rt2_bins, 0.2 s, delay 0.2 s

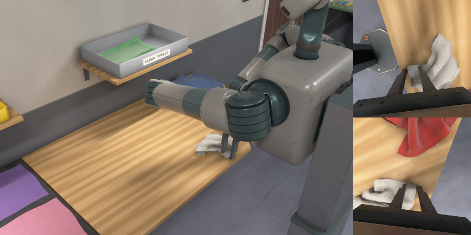R 430 -259 15, 3 5 -100, -56 -83 -5, 40. L 352 -130 16, 5 0 -100, 99 -13 5, 41. Base. Camera -296 901 1015, 57 -61 -56, -73 -68 0

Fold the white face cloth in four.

0 128 128 128 129 128 128 176 128 128 128 128 128 128 173 128 128 128
